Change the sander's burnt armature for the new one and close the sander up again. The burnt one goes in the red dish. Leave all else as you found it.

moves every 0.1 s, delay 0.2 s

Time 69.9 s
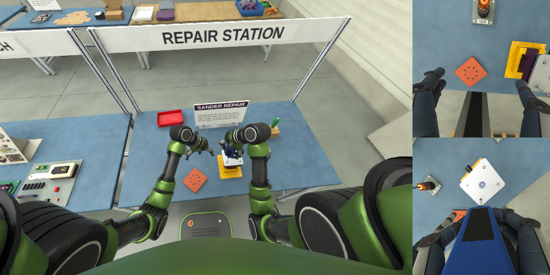C558 R529662330499600498584499446035t500473644i512525645m488525646e552653250 L490680335500600500600500509126t500572646i512429647m488429647e447652256 E496558

hold
hold
hold
hold
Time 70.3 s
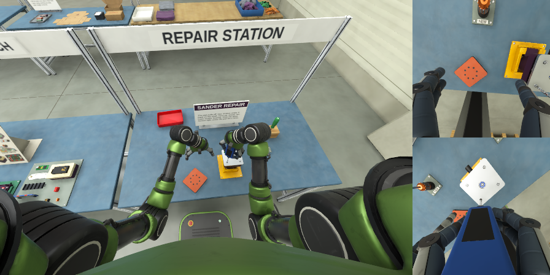C558 R529662330499600498584499446035t500473644i512525645m488525646e552653250 L490680335500600500600500509126t500572646i512429647m488429647e447652256 E496558

hold
hold
hold
R500505499500504500500
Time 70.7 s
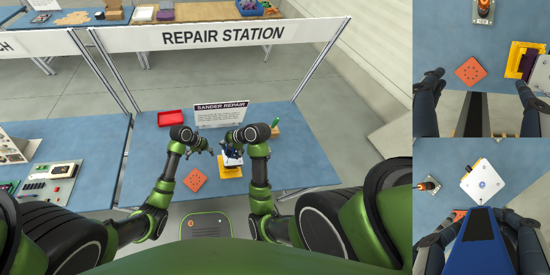C558 R529662330499600498584499446035t500473644i512525645m488525646e552653250 L490680335500600500600500509126t500572646i512429647m488429647e447652256 E496558

R500505498500509500500
R500505498500513500500
R500503498500514500500
R500496499500510500500
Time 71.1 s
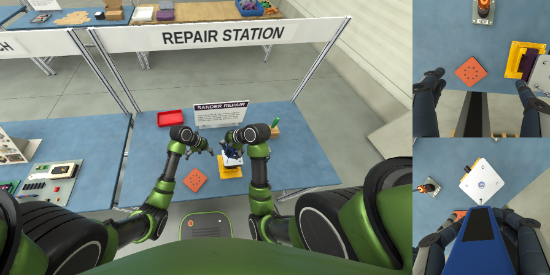C558 R529662330499600498581499441035t500473644i512525645m488525646e552653249 L490680335500600500600500509126t500572646i512429647m488429647e447652256 E496558

R500489501500504500500
R499486509501496500500
R498487518501489500500
R497492527500486500500
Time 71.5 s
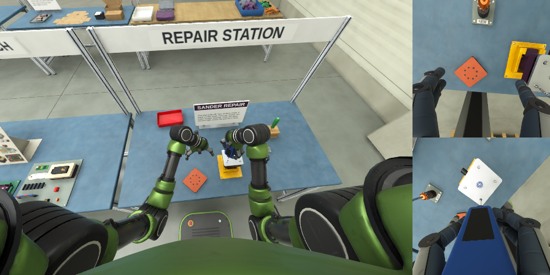C558 R529661330499600498574499433035t500473644i512525645m488525646e552653248 L490680335500600500600500509126t500572646i512429647m488429647e447652255 E496558

R496497531500487500500
R496500532500492500500 L500500499
R496502529
R498502519
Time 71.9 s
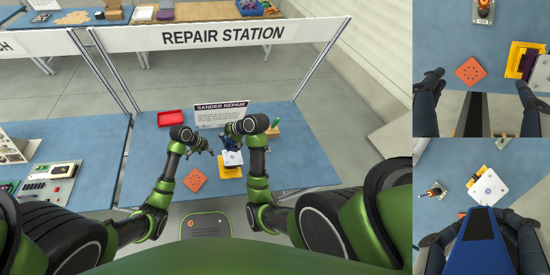C558 R528659340500600498583499445035t500473644i512525645m488525646e551652259 L490680334500600500600500509126t500572646i512429647m488429647e447652255 E496558

R499500509
hold
hold
hold
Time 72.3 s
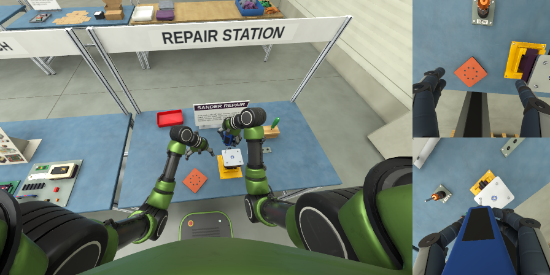C558 R528660346500600498584499446035t500473644i512525645m488525646e551651266 L490680334500600500600500509126t500572646i512429647m488429647e447652254 E496558

hold
hold
hold
hold
hold
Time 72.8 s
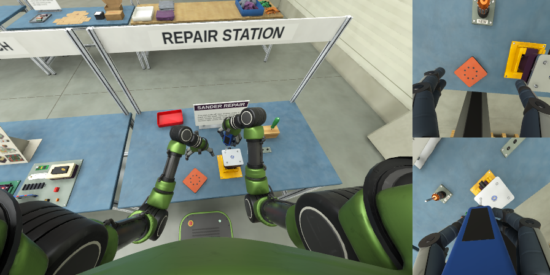C558 R528660346500600498584499446035t500473644i512525645m488525646e551651266 L490680334500600500600500509126t500572646i512429647m488429647e447652255 E496558

R499502498
R498505498
R498507498
R499508498
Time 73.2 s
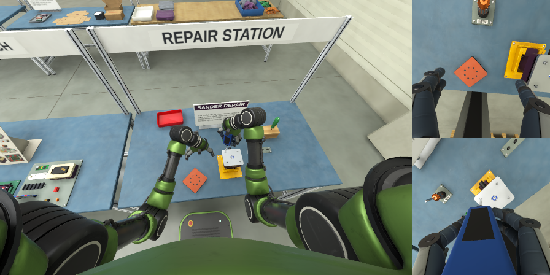C558 R528660346500600498584499446035t500473644i512525645m488525646e551651265 L490680334500600500600500509126t500572646i512429647m488429647e447652255 E496558

R500508498
R500507499
R500504499
hold
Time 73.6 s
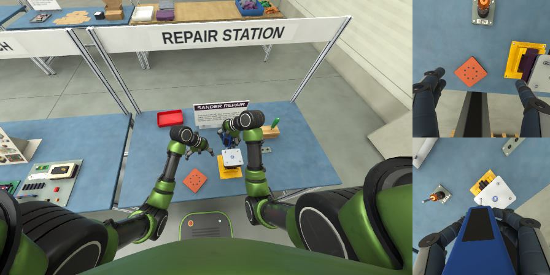C558 R528663346500600498584499446035t500473644i512525645m488525646e551651264 L490680334500600500600500509126t500572646i512429647m488429647e447652255 E496558

R500504499
hold
hold
hold
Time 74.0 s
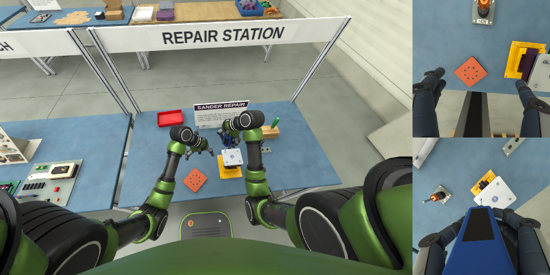C558 R528663347500600499584500446035t500473644i512525645m488525646e551651264 L490680335500600500600500509126t500572646i512429647m488429647e447652255 E496558

hold
hold
hold
hold
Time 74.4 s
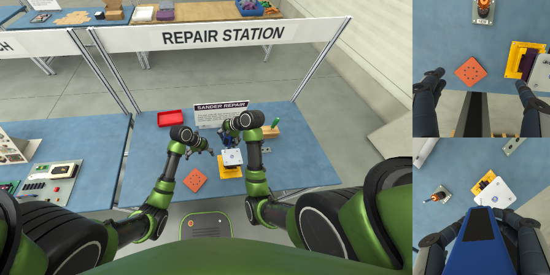C558 R527663347499600499584500446035t500473644i512525645m488525646e551651264 L490680335500600500600500509126t500572646i512429647m488429647e447652255 E496558

R500504498
hold
hold
R501504498
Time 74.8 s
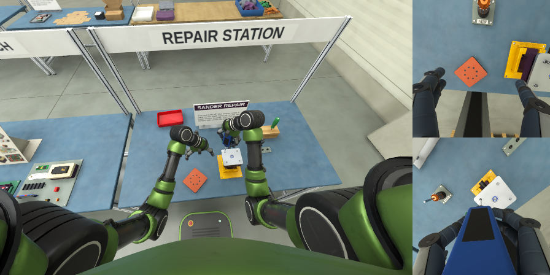C558 R527663347499600499584500446035t500473644i512525645m488525646e551651264 L490680335500600500600500509126t500572646i512429647m488429647e447652255 E496558

hold
R501503498
hold
hold
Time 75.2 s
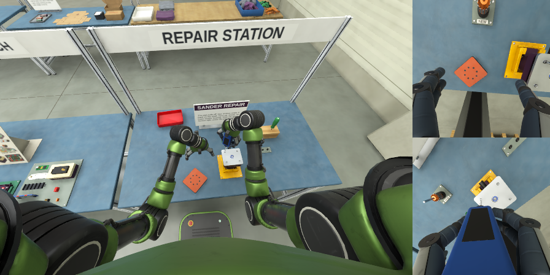C558 R527663347499600499584500446035t500473644i512525645m488525646e551651264 L490680335500600500600500509126t500572646i512429647m488429647e447652255 E496558

hold
R500503498
hold
hold
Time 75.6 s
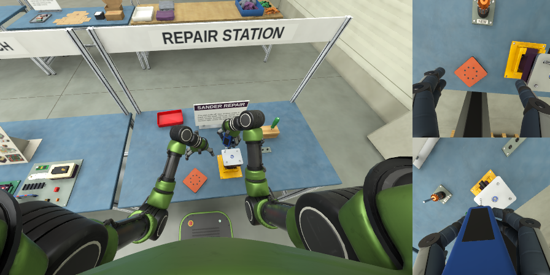C558 R527663347499600499584500446035t500473644i512525645m488525646e551651264 L490680335500600500600500509126t500572646i512429647m488429647e447652255 E496558

hold
hold
R500503499
hold
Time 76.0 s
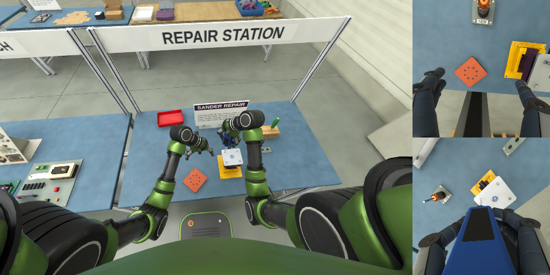C558 R527663346499600499584500446035t500473644i512525645m488525646e551651264 L490680335500600500600500509126t500572646i512429647m488429647e447652255 E496558

hold
hold
hold
hold
